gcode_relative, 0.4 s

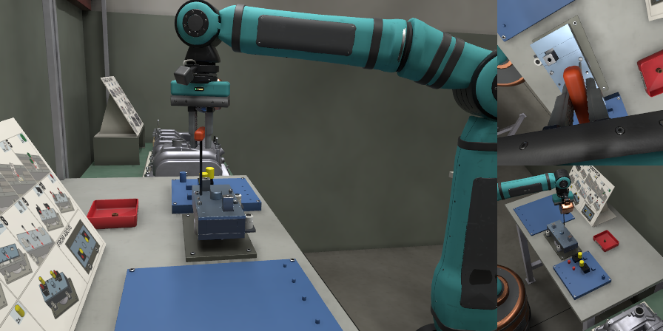R 602 -24 1100, 0 0 -100, 100 5 0, 17. Camera 450 753 1241, 7 -97 -23, -100 -8 3

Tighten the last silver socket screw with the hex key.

G91 G1 X-11.9 Y-18.5 Z8.5 A0.1 B-0.4 C44.1 S0.0
